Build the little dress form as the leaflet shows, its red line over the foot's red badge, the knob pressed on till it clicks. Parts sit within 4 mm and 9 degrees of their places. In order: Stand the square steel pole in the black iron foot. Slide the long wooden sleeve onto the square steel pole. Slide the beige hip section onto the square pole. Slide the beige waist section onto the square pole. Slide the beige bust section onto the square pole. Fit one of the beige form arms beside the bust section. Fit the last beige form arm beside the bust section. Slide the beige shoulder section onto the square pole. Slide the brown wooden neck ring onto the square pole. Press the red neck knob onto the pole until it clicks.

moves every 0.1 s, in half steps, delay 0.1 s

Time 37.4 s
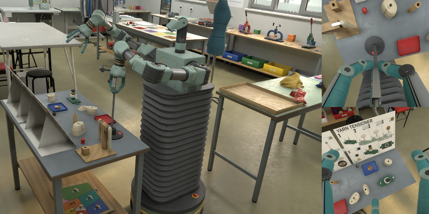C522 R360605761434573483514534593142t500418647i571541647m429541647e432598820 L444645661486599496420491559007t500512646i510494646m490495647e498600611

hold
hold
hold
hold
hold
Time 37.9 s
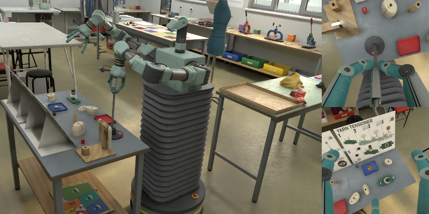C522 R360605761434573483514534593142t500418647i571541647m429541647e432598820 L444646661486599496420491559007t500512646i510494646m490495647e498600611

hold
L502494500501500496500
L502494500501502494500
L500494500501502494500
L502496500501500496500
L502496498500500498500i488510492m512507493
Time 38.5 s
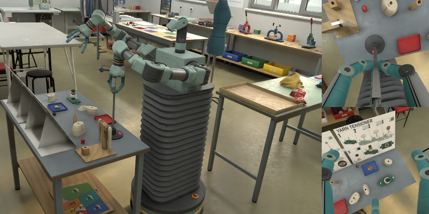C522 R360605761434573483514534593142t500418647i571541647m429541647e432598820 L444645661489599496420493560007t500512646i510494646m490495647e498600612

hold
L502496498
L502496500500500500500
hold
hold
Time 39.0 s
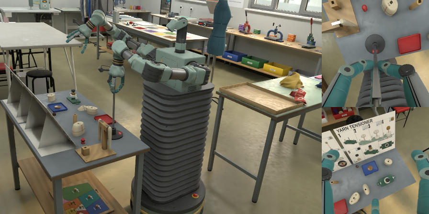C522 R360605761434573483514534593142t500418647i571541647m429541647e432598820 L444645661490599496420494560007t500512646i510495646m490495647e497599612

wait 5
L504498501
L504500501
L504502501
L504502501
hold
hold
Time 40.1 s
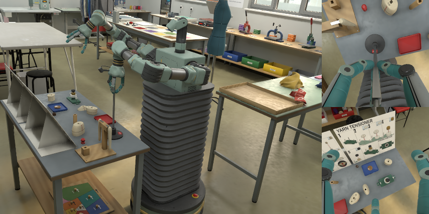C522 R360605761434573483514534593142t500418647i571541647m429541647e432598820 L444646661490599496420494560007t500512646i510495646m490495647e497600612

L504500501
hold
L504502499
L502502498
L502504498
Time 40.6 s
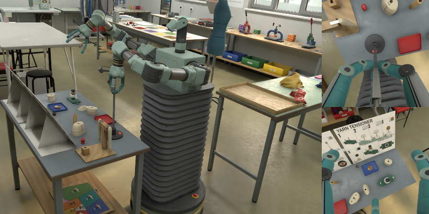C522 R360605761434573483514534593142t500418647i571541647m429541647e432598820 L444646661490599496420494560007t500512646i510495646m490495647e497600612

L504504501
L504502501
hold
hold
L504508499
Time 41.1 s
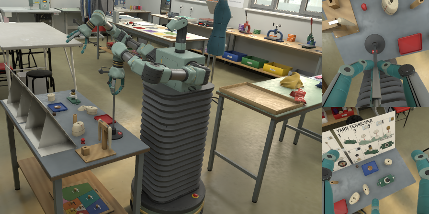C522 R360605761434573483514534593142t500418647i571541647m429541647e432598820 L444648661490599496420494560007t500512646i510495646m490495647e497601612

L504520499
L504530499
L504530499502502500500
L502528498e499532496
L502522498
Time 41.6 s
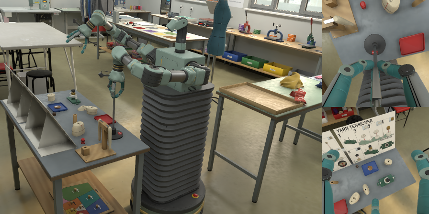C522 R360605761434573483514534593142t500418647i571541647m429541647e432598820 L444653661490599497421494561007t500512646i510495646m490495647e497605611

hold
L504502501
Li487508492m512508492
hold
hold
Lt500495498i494504497m506504497
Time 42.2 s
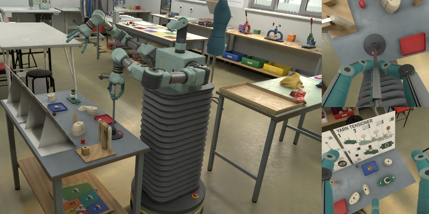C522 R360605761434573483514534593142t500418647i571541647m429541647e432598820 L444655661490599497421493561007t500512646i510495647m490495646e497608611

Lt500500501i500501500m500500501
Lt500501500i501499500m499499500
Lt500502500i502499500m498499500
Lt500503499i503498499m497498499
Lt500508500i508496500m491495500
Lt500510500i509495500m491495500
Lt500507500i507496500
Lm496498500
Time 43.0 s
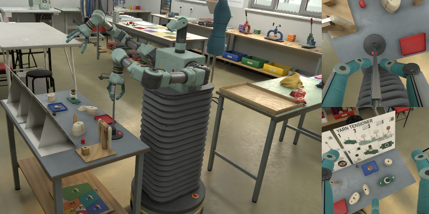C522 R360605761434573483514534593142t500418647i571541647m429541647e432598820 L444656661490599497421494561024t500521646i518491647m483490646e497608611

Li501499500
hold
hold
hold
hold
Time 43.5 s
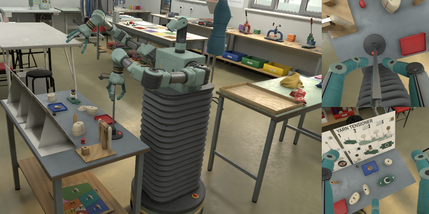C522 R360605761434573483514534593142t500418647i571541647m429541647e432598820 L444656661490599497421493561032t500524646i521488646m479488646e497608611

hold
R510514484502496498500t500508500i493496500m507496500 L518486504
R515534467505492497500t500512500i490494500m510494500 L535472508
R525558444509486496500t500511500i490494500m510494500 L555454512
R530570427511482496500t500508499i491495499m509495499 L567440511500498502500
R537578416511480494500t500506500i491495500m509495500 L580428501498494508500
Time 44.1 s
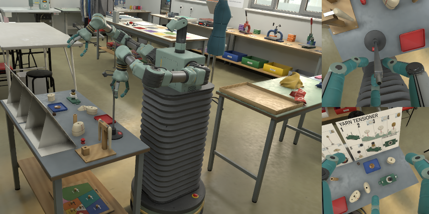C522 R363612754437575482509530595123t500430647i560535647m440535647e431599819 L450650662489599497421493561032t500524646i521488646m479488646e498605610

R538578412511480494500t500505500i490495500m510495500 L585418488497490514500
R538578412511480494500t500506500i490494500m510494500 L588412470494486517500e558450461
R538578412511478494500t500507500i490494500m510494500 L589412458494482519500
R538580412512478492500t500508500i490494500m510494500 L589414448493480521500
R538580412512478492500t500508500i490494500m510494500e464482439 L587416441495480521500
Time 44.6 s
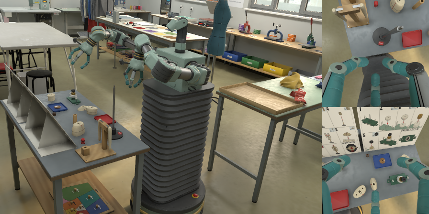C522 R370630735442579481496521598097t500439647i547527647m453527647e426597812 L467633658479597493417486554032t500524646i521488646m479488646e510594602

R536580412511480494500t500508500i490494500m510494500 L582418432495480521500
R535582414511480494500t500509500i490494500m510494500 L578422425493480521500
R535584415511478494500t500509500i489494500m511494500 L572426415493480521500
R534586419511478494500t500511500i490494500m510494500 L565430410493480521500
R534588421511480494500t500512500i495497500m505497500 L556432404493480521500
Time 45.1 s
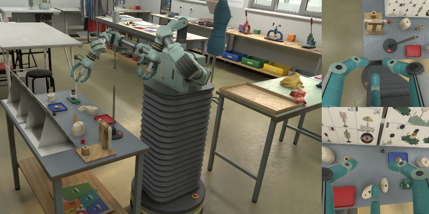C522 R378650715450584480481512597065t500452647i532519647m468519647e417595796 L485615642463592483413473541032t500524646i521488646m479488646e535583592

R534590421511480494500t500512500i496498500m504498500 L547434398493480521500e622502475
R531592423512480492500t500509500i499499500m501499500 L536434393493480521500
R528592428511480494500t500505498i490494497m510494497 L526436391493482523500
R526586436510480494500t500503500i499499500m501499500 L516440397493482521500
R524576448509482496500t500506499i493496498m507496498 L507446410494484519500
